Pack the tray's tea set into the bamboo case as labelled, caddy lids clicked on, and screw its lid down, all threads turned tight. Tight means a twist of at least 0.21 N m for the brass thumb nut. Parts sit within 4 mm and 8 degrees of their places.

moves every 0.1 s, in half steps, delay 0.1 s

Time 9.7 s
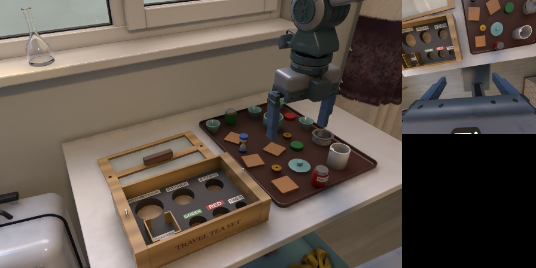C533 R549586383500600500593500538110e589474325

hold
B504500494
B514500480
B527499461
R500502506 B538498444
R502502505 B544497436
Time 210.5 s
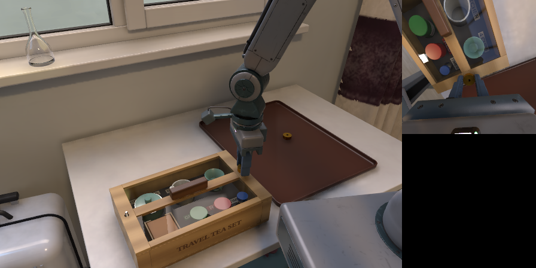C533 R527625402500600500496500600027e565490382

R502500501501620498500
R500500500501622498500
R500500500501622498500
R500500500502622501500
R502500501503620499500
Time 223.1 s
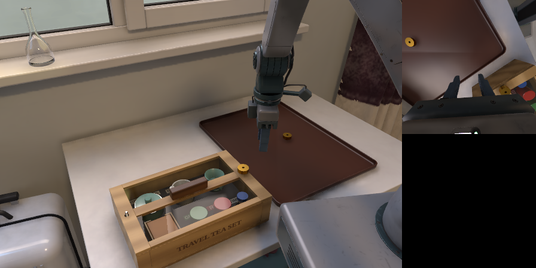C533 R543623425500600500499500400043e547494372

R536516552500416500500
R536518552500416500500
R538518551500416500500
R537518553500416500500
R536516552500416500500
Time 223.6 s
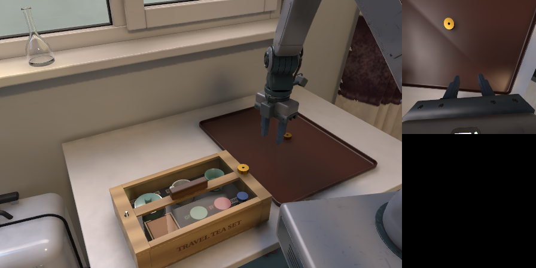C533 R553627439500600500568500427043e558497388

R536518552500416500500
R536518552500416500500
R536518552500416500500
R536516552500416500500
R536518550500416500500
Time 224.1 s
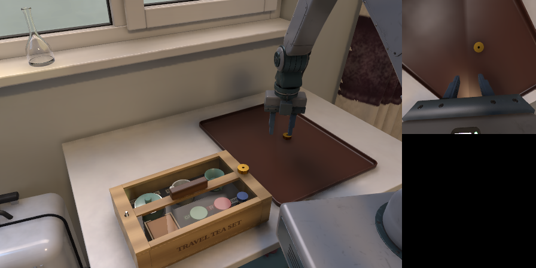C533 R562632453500600500600500494043e570502401

R534520550500418500500
R533520547500424500500e540530535
R526520538500442500500
R517520524500460500500
R508516512502478501500
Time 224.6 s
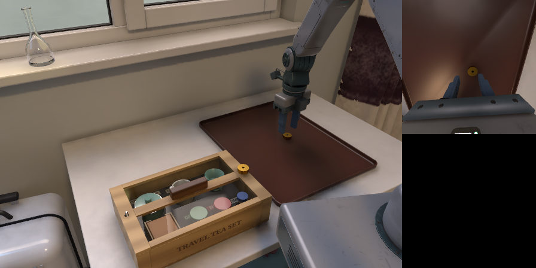C533 R571637465500600500581500558043e581510411

R504510506502490501500
R502506501
hold
R500500500500500500500
hold
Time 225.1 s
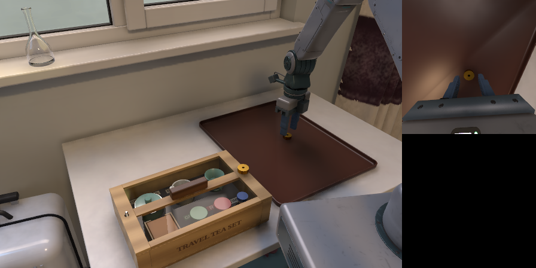C533 R572640467500600501575499566043e583512413

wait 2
R500512500
R499524502
R499528502
R500524500
R501514498
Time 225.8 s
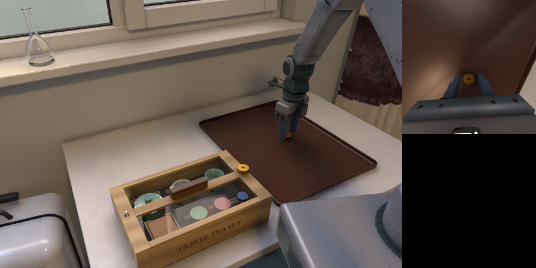C533 R572644467500600501575500566043e583515414

R500506500
hold
R500500500500500500475
hold
hold
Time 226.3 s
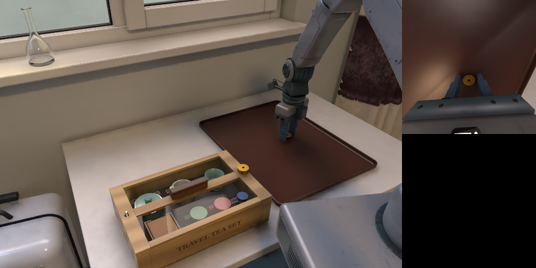C533 R572645467500600501575500566026e583516415

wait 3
R500486500
R500470500
R496444494500496500500
R486428486500486500500
R460430465500462500500
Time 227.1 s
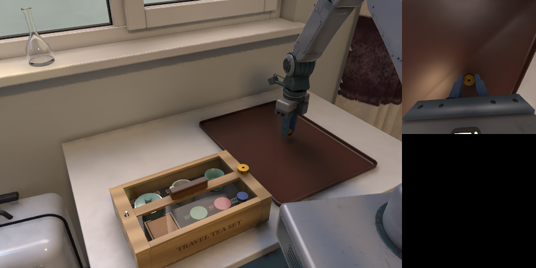C533 R572640467500600501574499567026e583512413

R434448443498440499500
R419468428498426499500
R416480423500420500500
R416488423500420500500
R416490423500420500500
